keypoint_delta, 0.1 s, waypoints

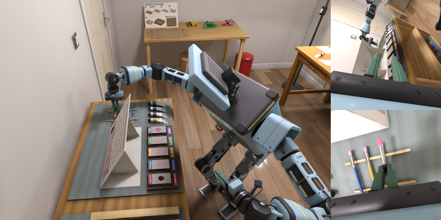R -330 893 1118, 2 96 -27, -100 0 -7, 8. L 209 780 538, -42 21 88, 22 97 -12, 28. Base. Camera 972, -1 63 78, 100 1 0

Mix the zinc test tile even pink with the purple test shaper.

R462511488494503516503503516 L501499501498502498498502499 B500500500
